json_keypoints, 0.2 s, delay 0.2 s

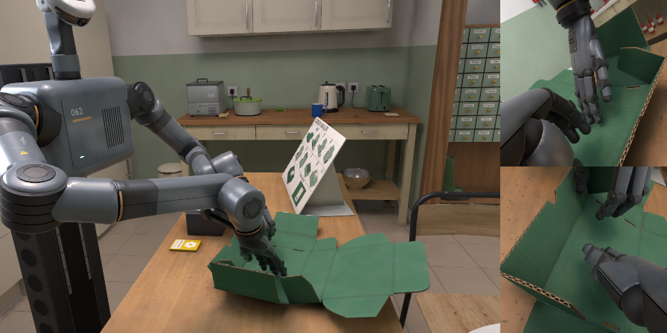R 572 -96 30, -7 -34 -94, 20 91 -35, 28, tips 58 103 74, 33 143 96, 6 153 101, -22 144 97. L 522 67 55, 19 -13 -97, -79 57 -23, 45, tips 17 -16 124, 26 -78 125, 6 -77 125, -15 -78 121. Base. Camera 834 -728 522, -35 89 -30, 93 36 -3
{"right": {"points": [580.7, -54.8, 142.2, 566.9, -118.1, 38.4, 576.7, -74.0, 21.4], "thumb": [58.0, 103.0, 74.3], "index": [33.3, 142.5, 96.1], "middle": [5.6, 153.1, 101.4], "ring": [-21.8, 143.9, 96.9]}, "left": {"points": [499.0, 83.2, 172.1, 496.7, 85.8, 47.9, 547.9, 49.0, 63.1], "thumb": [16.6, -16.2, 123.5], "index": [26.3, -77.6, 124.7], "middle": [5.6, -77.5, 124.5], "ring": [-15.3, -77.7, 121.2]}, "base": [0.0, 0.0, 0.000]}

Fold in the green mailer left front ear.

{"right": {"points": [582.6, -53.2, 129.1, 566.7, -115.9, 26.7, 573.4, -86.1, 12.8], "thumb": [58.0, 102.8, 74.2], "index": [33.2, 142.3, 95.9], "middle": [5.6, 141.1, 112.5], "ring": [-21.8, 144.0, 96.9]}, "left": {"points": [512.4, 82.8, 175.3, 509.7, 85.4, 51.0, 561.4, 48.3, 66.3], "thumb": [16.6, -15.6, 123.6], "index": [26.0, -77.9, 125.0], "middle": [5.6, -77.2, 124.7], "ring": [-15.2, -77.9, 121.2]}}
